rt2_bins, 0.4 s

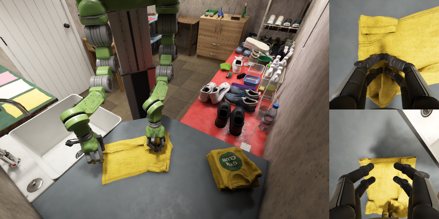R 546 -363 964, -1 0 -100, -99 15 1, 44, tips 19 -30 147, 18 30 147, -18 30 147, -18 -30 147. L 578 -89 906, 19 -9 -98, -44 -90 0, 0, tips 18 4 147, 18 -5 148, -18 -7 146, -18 8 146. Base. Camera 1034 -189 1621, -68 24 -69, 37 93 -5

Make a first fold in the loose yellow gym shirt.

0 128 128 128 128 128 128 166 128 128 128 128 128 128 128 128 128 128 128 128 139 126 130 128 129 120 255 128 128 128 128 128 128 128 128 128 128 128 128 128 128 128
